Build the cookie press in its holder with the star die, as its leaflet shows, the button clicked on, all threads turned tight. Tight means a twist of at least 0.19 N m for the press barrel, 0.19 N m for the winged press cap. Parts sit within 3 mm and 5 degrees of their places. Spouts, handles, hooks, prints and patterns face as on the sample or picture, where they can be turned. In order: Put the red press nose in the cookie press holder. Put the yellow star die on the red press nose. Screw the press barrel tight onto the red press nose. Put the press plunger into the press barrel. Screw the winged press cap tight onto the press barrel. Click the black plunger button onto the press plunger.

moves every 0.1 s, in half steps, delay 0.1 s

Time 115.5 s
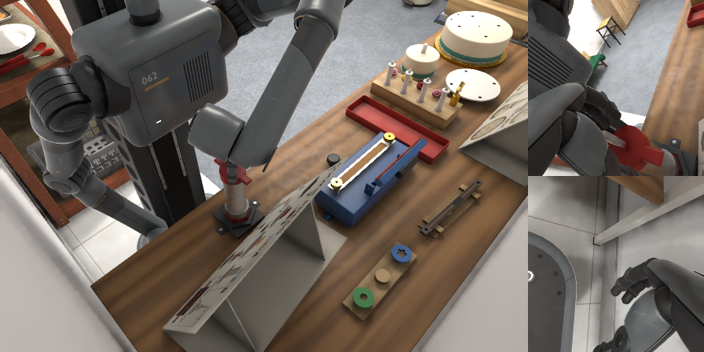C550 R408813393471588536506539408066t516505624i527588625m506588625r487540567e372686410 L480654387498600501519501402067t517495624i527412625m506412625r487460566e527577426

L500500502498394500500
L500500502498392502500
L500500502498392502500
L500500502498392500500
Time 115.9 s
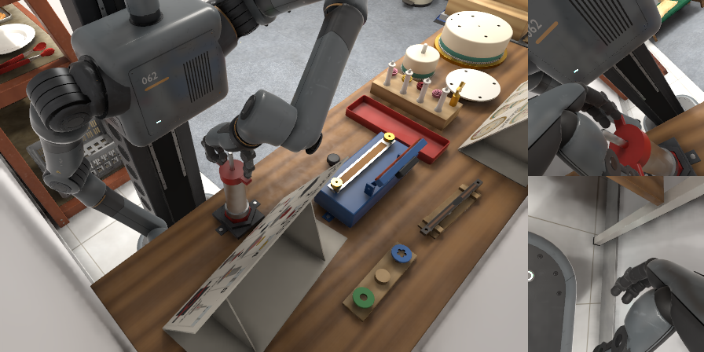C550 R408813393471588536506539408066t516505624i527588625m506588625r487540567e372686410 L480654387498600499585501447067t517495624i527412625m506412625r487460566e538578440

L500500502498392500500
L498506502498404502500
L498516502498420500500e500478562
L498524502498442500500e493482535
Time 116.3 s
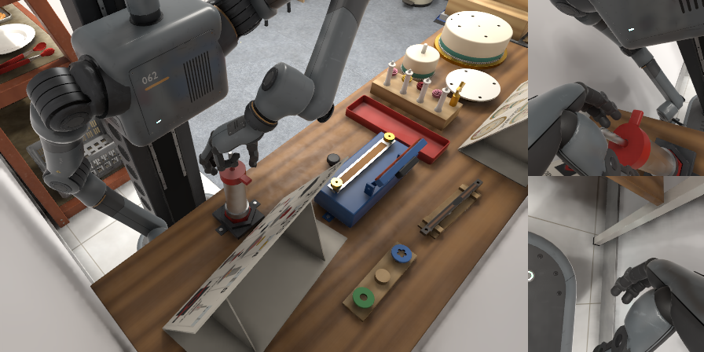C550 R408813393471588536506539408066t516505624i527588625m506588625r487540567e372686410 L480655388499600498598501521067t517495624i527412625m506412625r487460566e543575459

L498528500498466500500
L500522500498484500500
hold
hold
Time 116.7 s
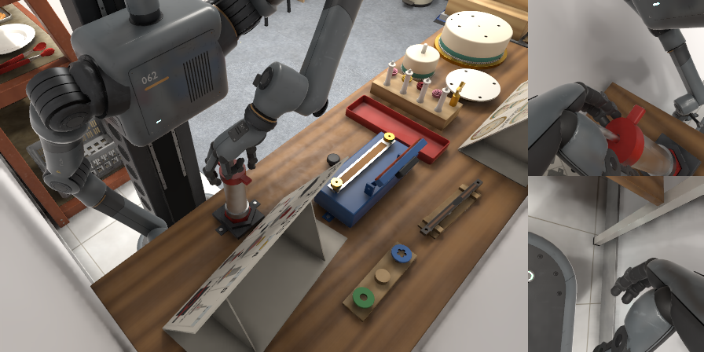C550 R408813393471588536506539408066t516505624i527588625m506588625r487540567e372686410 L480660388500600497590502544067t517495624i527412625m506412625r487460566e543573464

hold
L498500500t500498500i500502500m500503500
L498500500t500496500i500504500m500505500
L496500502
Lt500496500i500504500m500505500
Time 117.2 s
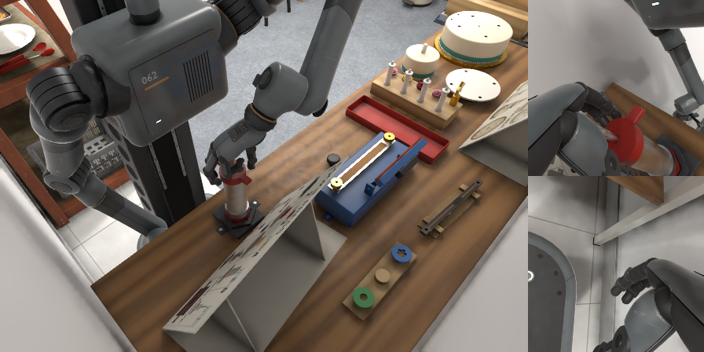C550 R408813393471588536506539408066t516505624i527588625m506588625r487540567e372686410 L480660388500600497590502543063t517494624i527413625m506414625r487460566e543573464

L498500500500510500500t500497500i500504500m500505500
L500500500502548500500t500497500i500504500m500506500
L502500500502584500500t500497500i500504500m500506500
L502502498500598500500t500496500i500505500m500500499
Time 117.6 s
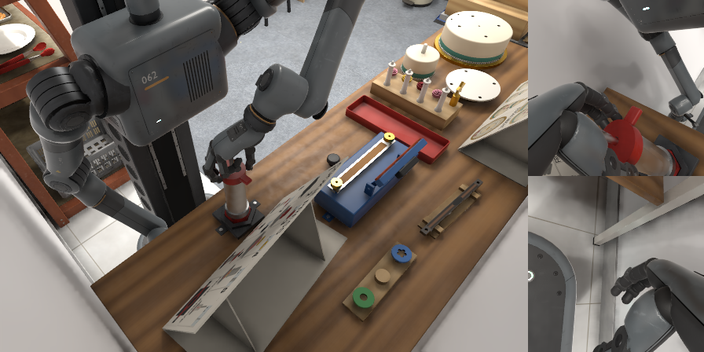C550 R408813393471589536506539408066t516505624i527588625m506588625r487540567e372686410 L480660388499600497596501528055t517490624i527418625m506420625r487460566e544575461

L500502498500600500500t500494500i500503500m500503499
L498502500502600500500t501483498i499508499m500507498r500499498
L498502500502600500500t502473495i499513498m500513497r500500497
L498502500500600498500t502472495i499514498m500513497
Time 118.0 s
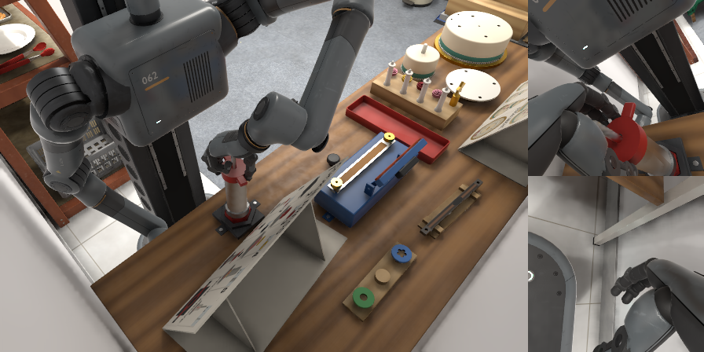C550 R408813393471588536506539408066t516505624i527588625m506588625r487540567e372686410 L480661388497600498589502455051t517488624i527420625m506423624r487460566e542582443

L500502500500600498500t502470494i499517497m500515496r500500497
L500502502502600498500r500500497
L500502502502600498500
L500502500500600498500r500500497
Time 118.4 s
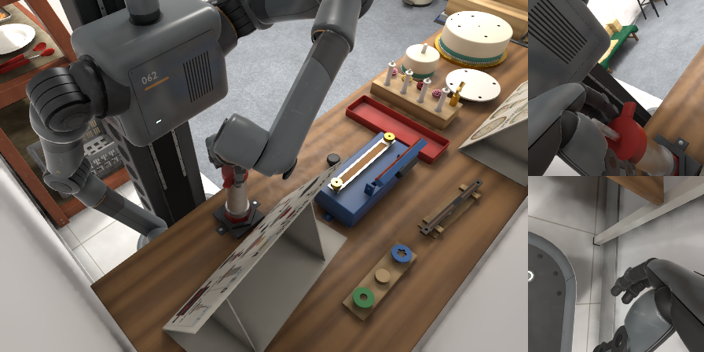C550 R408813393471588536506539408066t516505624i527588625m506588625r487540567e372686410 L480661388497600501533502405048t516487624i527420625m506424624r487460562e533584427

L500502500500600500500
L500502502502600500500
L500502502500600498500r500499498
L500502500500600498500
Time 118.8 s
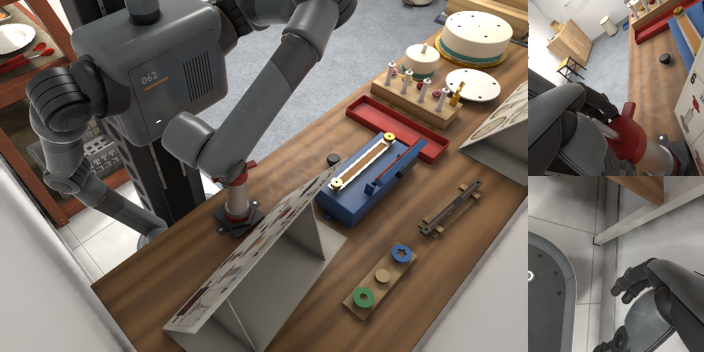C550 R408813393471588536506539408066t516505624i527588625m506588625r487540567e372686410 L480661388498600503457502410048t516487624i527420625m506424624r487460559e524583419

L500502500502600500500
L500502500502600500500r500499499
L502502500500600500500
L500502500500600500500
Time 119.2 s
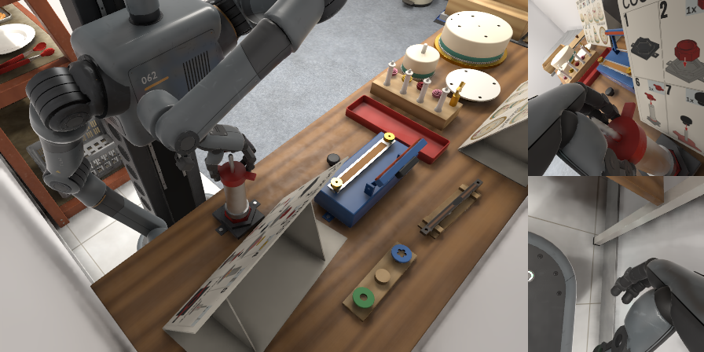C550 R408813393471588536506539408066t516505624i527588625m506588625r487540567e372686410 L480661388501600503406502465048t516487624i527420625m506424624r487459558e521578420

L500502500500600500500
L500502500500600500500
L500502500500598500500
L502502500500588498500
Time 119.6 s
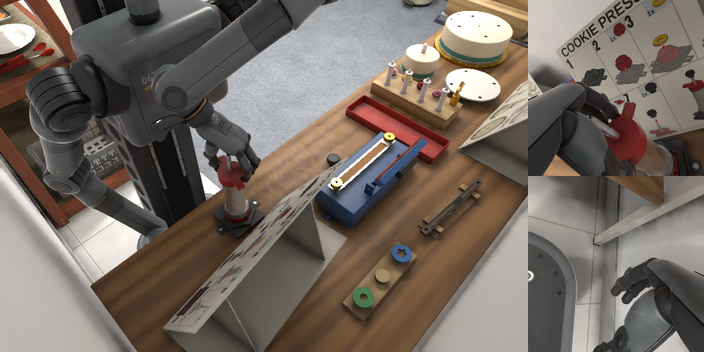C550 R408813393471588536506539408066t516505624i527588625m506588625r487540567e372686410 L479661388502600502408501540048t516487624i527420625m506424624r487458557e527574429

L502502500500578498500
L500500500502564500500t504470493r500499499
L500500500500552500500
L500502500500540500500
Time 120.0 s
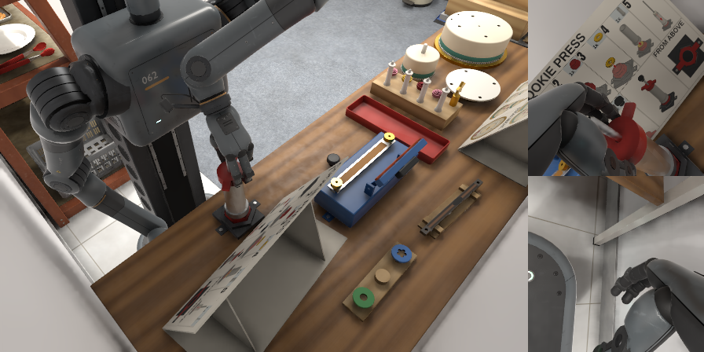C550 R408813393471588536506539408066t516505624i527588625m506588625r487540567e372686410 L480661388503600500447501585048t516487624i527420625m506424624r487458557e537575443

L500502500500528500500
L500502500500514500500
hold
hold
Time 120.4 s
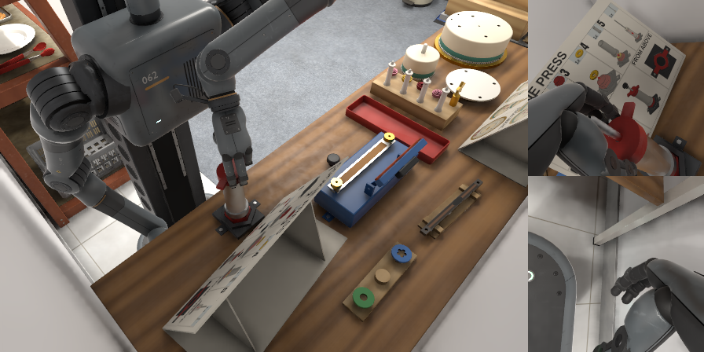C550 R408813393471588536506539408066t516505624i527588625m506588625r487540567e372686410 L480661388503600499468502595048t518487623i527420625m506425624r486457556e542576450

L500502500500516500500
L500502500500530500500
L500502500500530500500
L500502500500526500500
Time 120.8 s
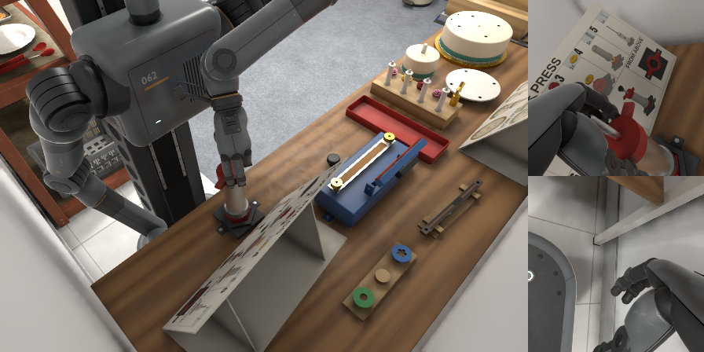C550 R408813393471588536506539408066t516505624i527588625m506588625r487540567e372686410 L480661388503600499478502598048t518487623i527420625m506425624r486457556e544577454

L498502500500516500500
Lt500470494
hold
hold
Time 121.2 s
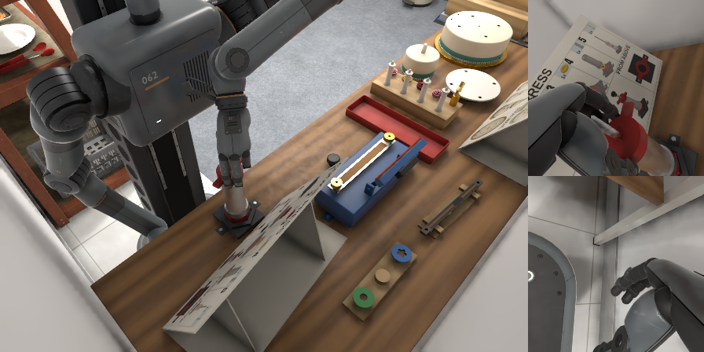C550 R408813393471588536506539408066t516505624i527588625m506588625r487540567e372686410 L480661388504600499490502599048t519487624i527420625m506425624r486457556e545579458

L500502500500510502500t500462490i498521496m500517495
L502502500500518502500t500461489
L502502500500522500500t500460489i498522496m500517494
L502502500500522500500e504504522
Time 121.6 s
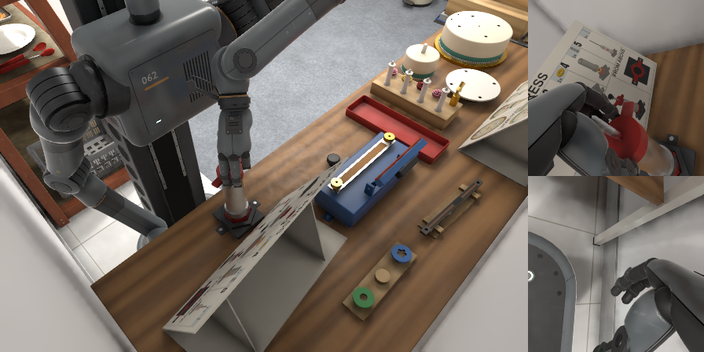C550 R408813393471588536506539408066t516505624i527588625m506588625r487540567e372686410 L480661388503600498498502600048t519487624i527420625m506425624r486457556e546580460

L502502498500520500500
L502500498498516500500
hold
Lt499460489
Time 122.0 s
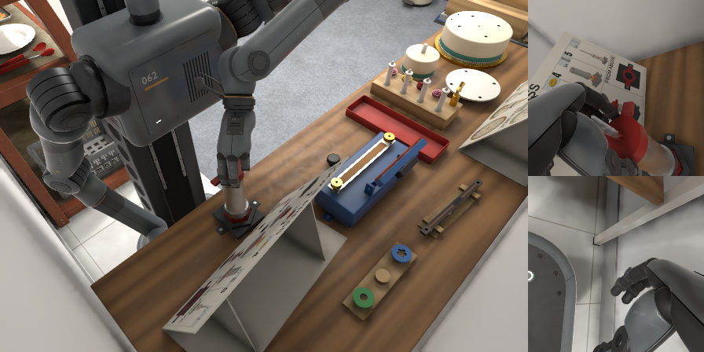C550 R408813393471588536506539408066t516505624i527588625m506588625r487540567e372686410 L480661388503600498510502599048t519487624i527420625m506426624r486457556e547581464

L502500500500502500500
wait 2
Lt498469493i499516497m500513496
Lt499489499i500506500m500505499
Lt500501500i500499500m500499500
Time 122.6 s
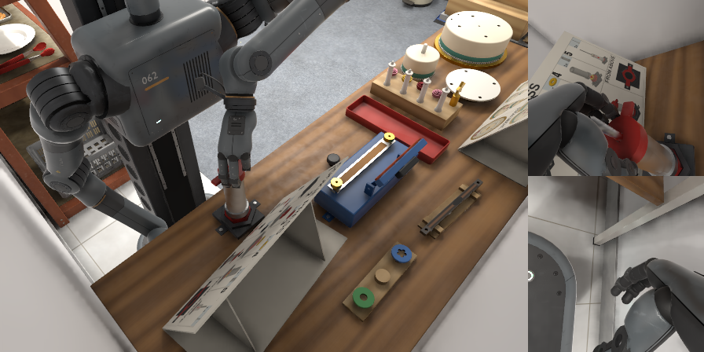C550 R408813393471588536506539408066t516505624i527588625m506588625r487540567e372686410 L481661388503600498510502599049t519488624i527420625m506425624r486457556e547581465

Lt500501500i500499500m500499500
Lt500501500i500498500m500498500
Lt500501500i500498500m500498500
L498500500t499505500i501495500m500493500r500501502
Lt498507500i501492500m500488500r500501505
Lt498505500i501494500m500490500r500501505
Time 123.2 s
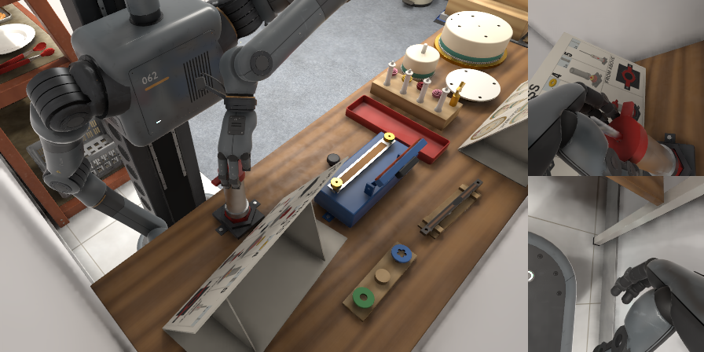C550 R408813393471588536506539408066t516505624i527588625m506588625r487540567e372686410 L481661388503600498511502599055t519491624i527417625m506421625r486457556e547581465

Lt499501500i500499500m500495500r500501505
Lr500501505
L500488500m500501500r500501505
L500472500i500501500
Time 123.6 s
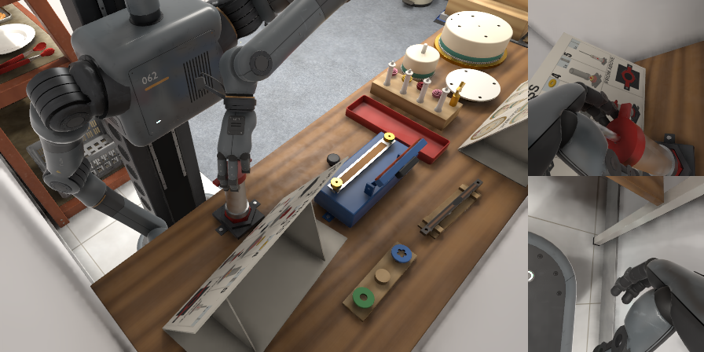C550 R408813393471588536506539408066t516505624i527588625m506588625r487540567e372686410 L480661388503600497511502599066t517495624i527412625m506412625r487459563e547581465

L500446500t499499500
L500422500500498500500
L506404501502488500500
L518398502502474500500e480468542
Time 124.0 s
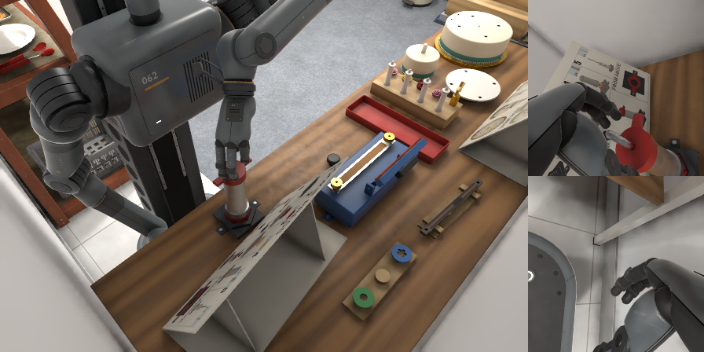C550 R408813393471588536506539408066t516505624i527588625m506588625r487540567e372686410 L481650388503600497510502599065t517494624i527413625m506413625r487459566e546578470

L546422501500452502500e478470542
L573458505500432502500e483478534
L586490512500422502500e488488523
L590512517500422500500e493494515
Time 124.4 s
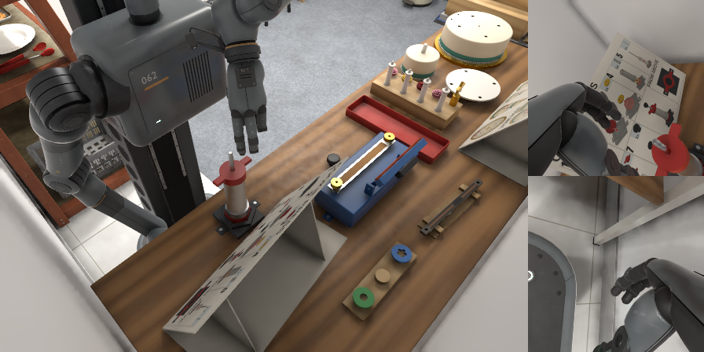C550 R408813393471588536506539408066t516505624i527588625m506588625r487540567e372686410 L490633388502600499476501597065t517494624i527413625m506413625r487459566e542572479

L589528525500422500500e499498508
L588538533500420500500e502502500
L584548540500420500500e504506496
L583556544502422500500
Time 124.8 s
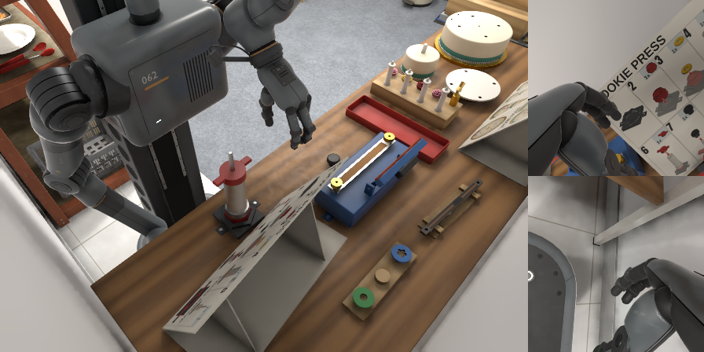C550 R408813393471588536506539408066t516505624i527588625m506588625r487540567e372685410 L509638394501600500425501567065t517494624i527413625m506413625r487459566e541572482

L577562551502422498500
L572568557500420498500
L567574564500422500500
L563580566500424500500e516528496
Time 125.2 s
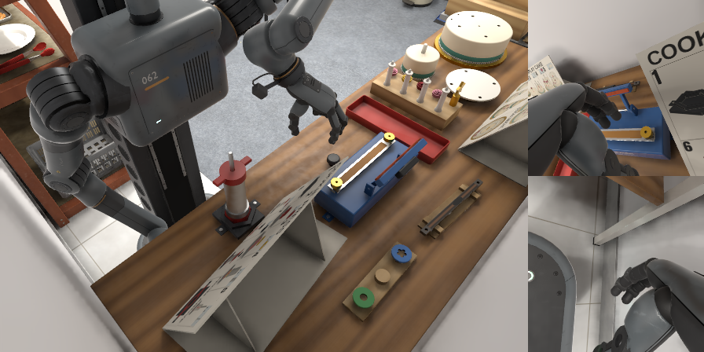C550 R408813393471588536506539408066t516505624i527588625m506588625r487540567e372686410 L526651405500600500401500513065t517494624i527413625m506413625r487459566e544576481

L555586569500426498500e516530494
L549588567500428498500e518536496
L539592564500434500500e520540496
L532594561500440500500e520542496
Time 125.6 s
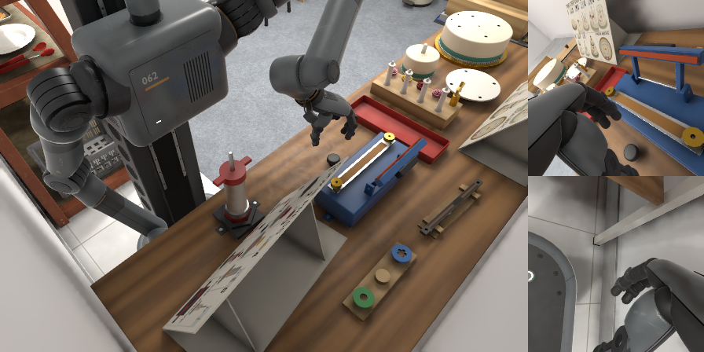C550 R408813393471588536506539408066t516505624i527588625m506588625r487540567e372686410 L538669420500600500410499457065t517494624i527413625m506413625r487459566e547583482

L521584548502452500500e517536486
L511570531500466500500
L503550514500478500500
L501532506500488500500
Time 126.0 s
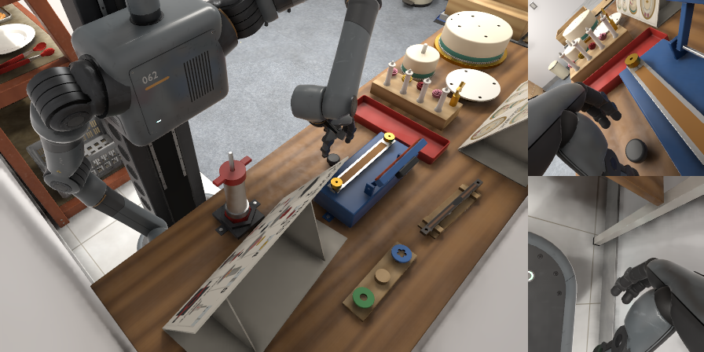C550 R408813393471588536506539408066t516505624i527588625m506588625r487540567e372686410 L543687431499600500431499427065t517494624i527413625m506413625r487459566e551591480

L500516502500494500500
hold
hold
hold
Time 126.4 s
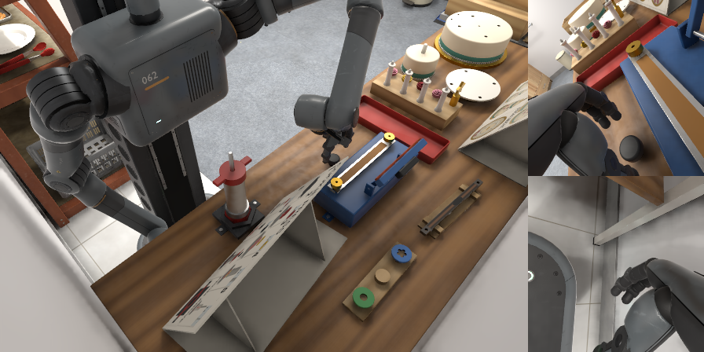C550 R408813393471588536506539408066t516505624i527588625m506588625r487540567e372686410 L543692432499600500436500423065t517494624i527413625m506413625r487459566e552593478

hold
L500512500500500498500t500498500i500502500m500503500
L500524500500498498500t500493500i500504500m500505500
L500528500t500496500i500504500m500505500
L502528500t500496500i500504500m500505500
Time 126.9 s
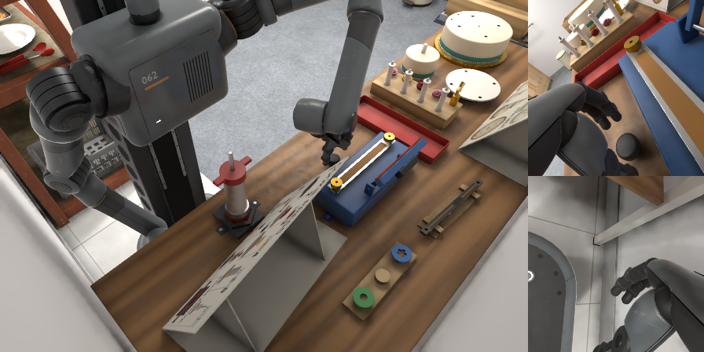C550 R408813393471588536506539408066t516505624i527588625m506588625r487540567e372686410 L543695432500600500437500423058t517490624i527415625m506416625r487459566e553595476

L500524500t500497500i500505500m500505500
L500516500t500497500
L500508500t500497500i500504500
Lt500496500m500502500
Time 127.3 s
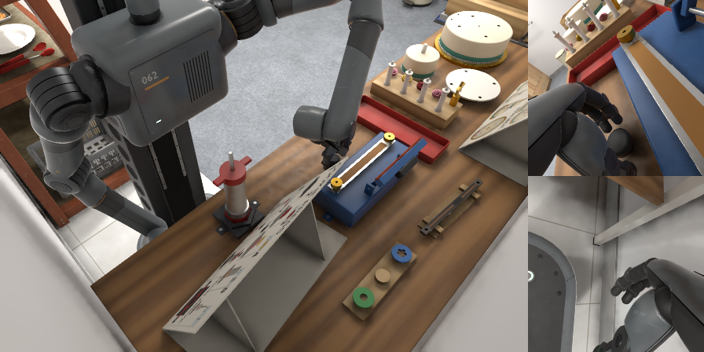C550 R408813393471588536506539408066t516505624i527588625m506588625r487540567e372686410 L543700432500600500437500423050t517487624i527420625m506421625r487459566e554597473

Lt501485498i499507499m500508498r500500498
Lt500497500i500502500m500502500r500500501
Li500502500m500502500
Lt500499500i500504500m500503501
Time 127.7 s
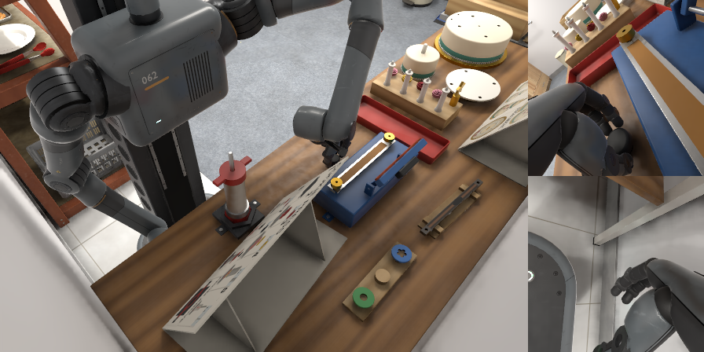C550 R408813393471588536506539408066t516505624i527588625m506588625r487540567e372686410 L543700432500600500437500423037t517478623i526425625m506426624r487459566e554597473

Lt500497500
Li500505500m500505500
Lt500496500i500504500m500505500
Li500504500m500505500
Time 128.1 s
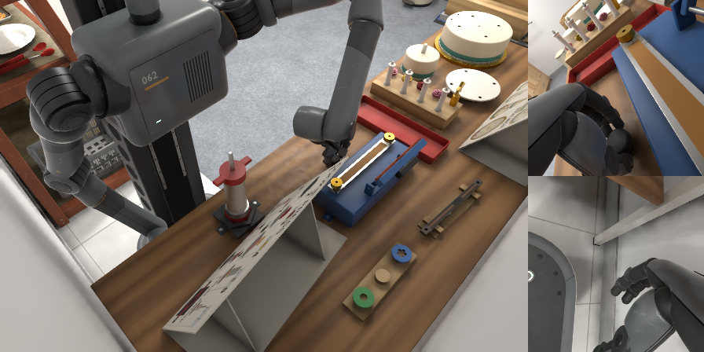C550 R408813393471588536506539408066t516505624i527588625m506588625r487540567e372686410 L543700432500600500437500423031t517477623i526429625m506430625r487459567e554597473

Lt500501500i500505500m500505500
Lt500493499i500503500m500503499r500500499
Lt502475493i499510497m500510496r500500497
Lt504459484i499517494m500516492
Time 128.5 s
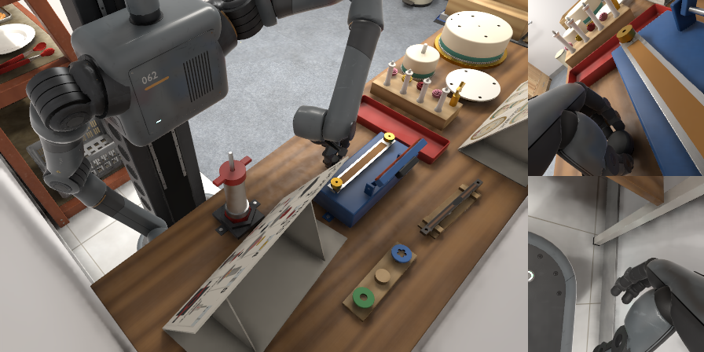C550 R408813393471588536506539408066t516505624i527588625m506588625r487540567e372686410 L543700432500600500437500423029t517478624i525432625m506433625r487459567e554597473

L500498500t505457481i498520493m500519491r500500497
L500488500t506458480i498523492m500522490r500500497
L500474500r500500497
L498454500500494500500t507459481r500500497
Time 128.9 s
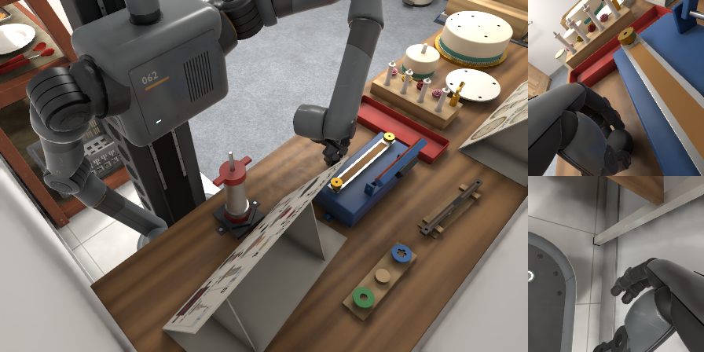C550 R408813393471588536506539408066t516505624i527588625m506588625r487540567e372686410 L543698432500600500437500422025t516474623i525432625m506433624r487459563e553597474

L494434497500486500500r500500497
L481414488500470500500
L468402479500456500500r500499497e487464495
L455402468502448500500
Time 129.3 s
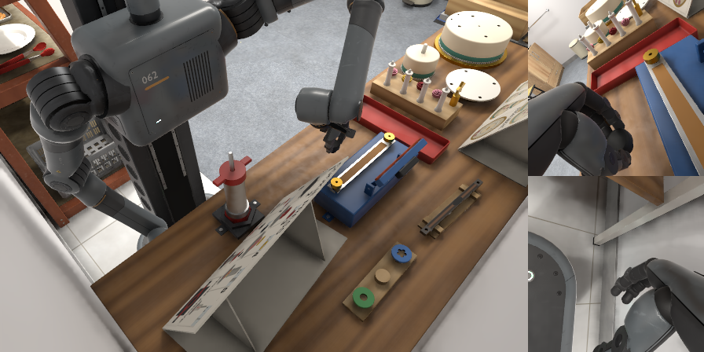C550 R408813393471588536506539408066t516505624i527588625m506588625r487540567e372686410 L540682430501600499451500413025t516474623i525432625m506433625r487459559e552592478

L444408461502444502500
L435416456500444502500r500499498
L431422453500448500500
L425428449500454500500
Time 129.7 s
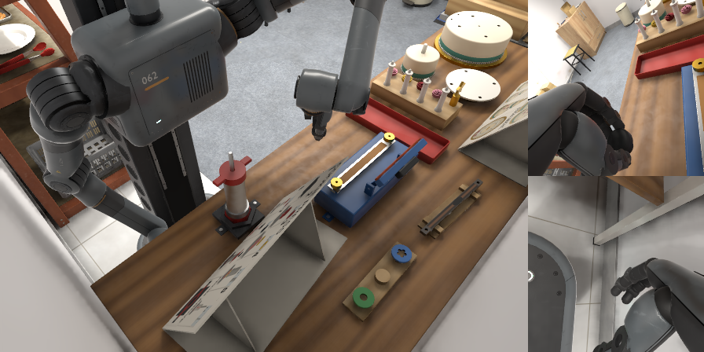C550 R408813393471588536506539408066t516505624i527588625m506588625r487540567e372686410 L528662421501600500490500401025t516474623i525432625m506433625r487458557e550586472

L420432446500458502500e484476445
L418438444500462502500e480474442
L416444442500466500500e478476440
L414450442500470500500e474478436
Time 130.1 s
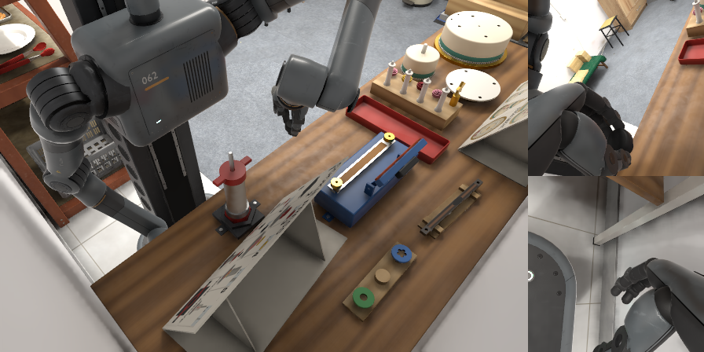C550 R408813393471588536506539408066t516505624i527588625m506588625r487540567e372686410 L511647409501600501520500402025t516474623i525432625m506433625r486458556e547581460

L412454441500474502500e469480435
L409460439498478502500e463482431
L411468439498482500500
L422480447500488500500
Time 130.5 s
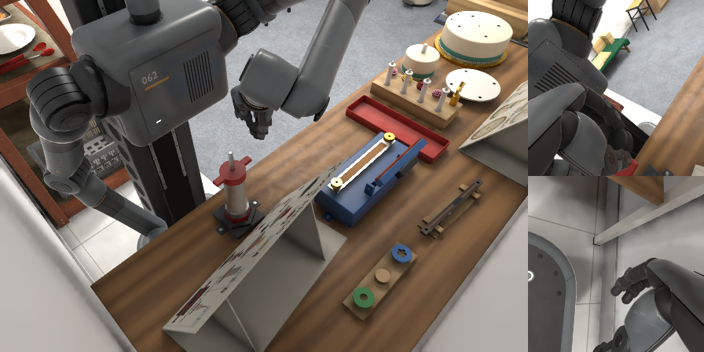C550 R408813393471588536506539408066t516505624i527588625m506588625r487540567e372686410 L492637396501600501538500407025t516474623i525432625m506433625r486458556e540576446

L440494460500492502500
L461506474498494502500
L478514484t508459481
hold
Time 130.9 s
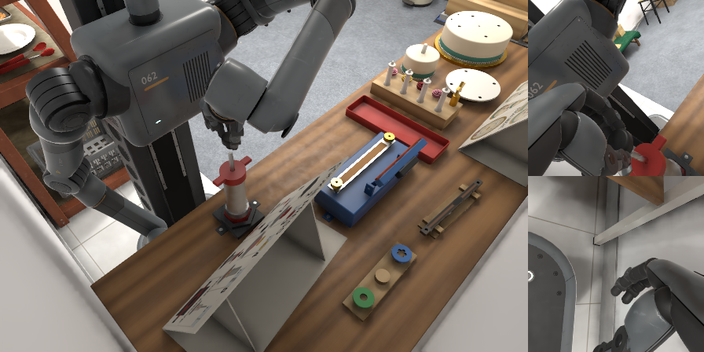C550 R408813393471588536506539408066t516505624i527588625m506588625r487540567e372686410 L481636388500600501543501410025t516474623i525432625m506433625r486458556e533575435

L498504498
hold
hold
L500510500502500500500
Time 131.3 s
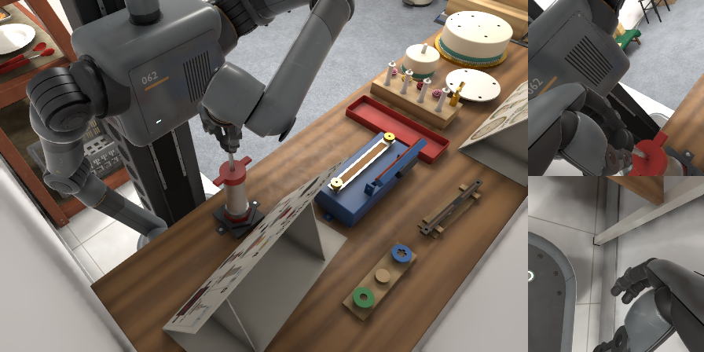C550 R408813393471588536506539408066t516505624i527588625m506588625r487540567e372686410 L480637387500600501543500410025t518474623i525432625m506433624r486458556e533576434

L500520500
L500522498502500498500
L500520500
L500518500
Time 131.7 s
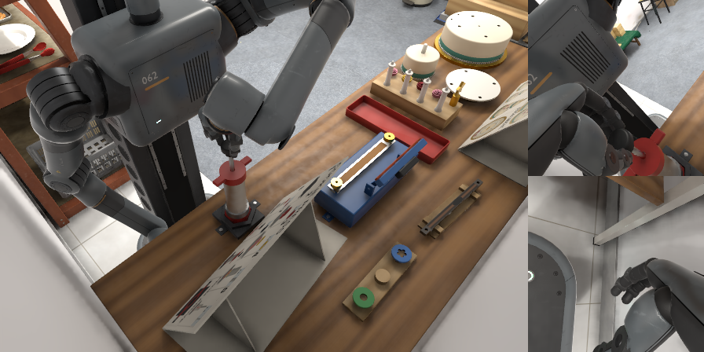C550 R408813393471588536506539408066t516505624i527588625m506588625r487540567e372686410 L480641387501600502543501410025t518474623i525432625m506433624r486458556e533577432

L500516500
L500518500
L502522500
L502522498t504458480
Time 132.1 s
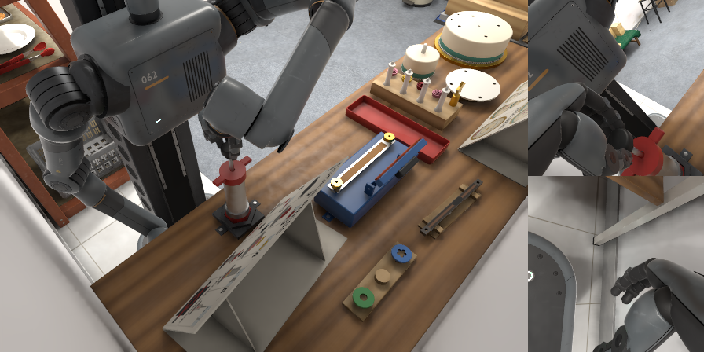C550 R408813393471589536506539408066t516505624i527588625m506588625r487540567e372686410 L480643388501600502543501410025t518474623i525432625m506434624r486458556e533578432

hold
hold
L502512500t503467487i499517494m500516493
L502504500t501488497i500506498m500506498
L502498500t500501500i500499500m500499500e496494502
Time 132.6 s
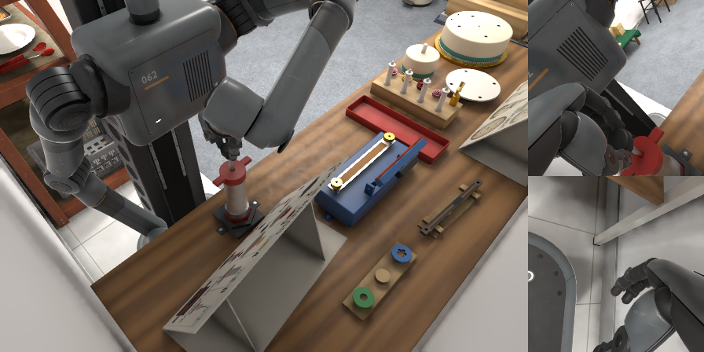C550 R408813393471589536506539408066t516505624i527588625m506588625r487540567e372686410 L480643387501600502543501410025t517474623i525432625m506433624r486458556e533578432

L502494500t500501500i500499500e496492502
L500486500t500501500i500498500m500499500e498492502
L500476502t501501500i500498500m500498500
L501460508t501505500i501495500m500495500r500501502
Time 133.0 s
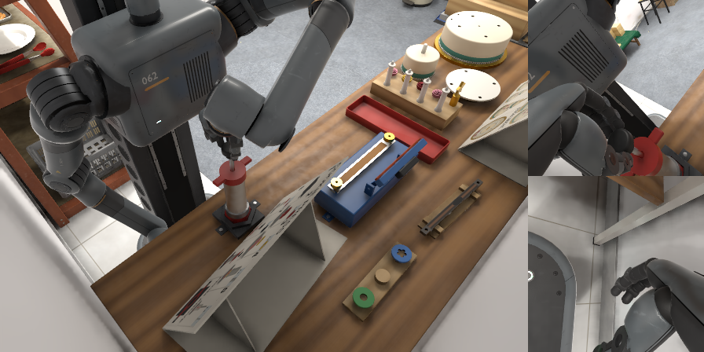C550 R408813393471588536506539408066t516505624i527588625m506588625r487540567e372686410 L480641387501600502543501410030t517477623i526430625m506431625r486458556e532577432

L506448520t500511500i501490500m500489500r500501505
L515448551t499514500i501485500m500485500r500500506
L524456578t499516500i502483500m500483500r500501505
L527466586t500516500i502483500m500483500r500501505
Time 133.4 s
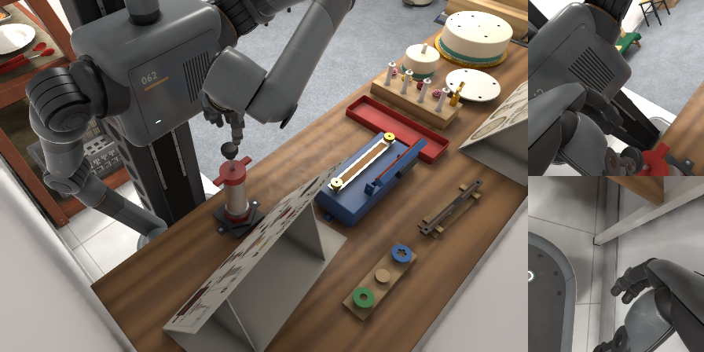C550 R408813393471588536506540408066t516505624i527588625m506588625r487540567e372686410 L481631393501600502543501410048t517485624i527420625m506421625r487459560e534573439

L524474580i501490500m500489500r500501504e524488578
L518482560r500501504e514492563
L510488539e508498541
L506494520r500500501e504500520
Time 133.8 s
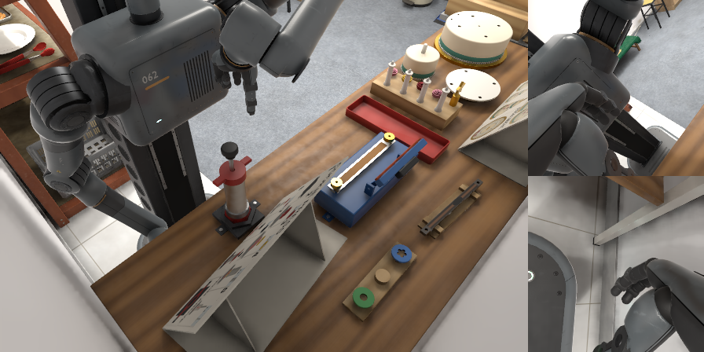C550 R408813393471589536506539408066t516505624i527588625m506588625r487540567e372686410 L486625409501600501543501410079t517501624i528405625m506405625r487460566e540571455

hold
hold
hold
L500496496499494506500
